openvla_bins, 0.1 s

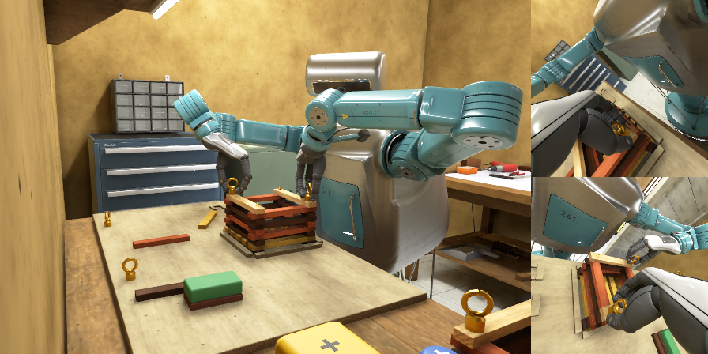R -81 25 972, -1 99 17, 94 7 -34, 22, tips 15 29 124, 21 66 126, 4 66 125. L 105 40 914, -2 98 18, 27 17 -95, 23, tips 15 -30 124, 21 -68 125, 4 -68 125. Base. Camera 338, 1 -98 -18

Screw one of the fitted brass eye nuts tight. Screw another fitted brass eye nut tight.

128 128 128 129 127 127 36 128 128 128 128 129 128 128 130 128 128 128 128 128 127 127 25 128 128 128 128 128 128 128 128 128 128 128 128
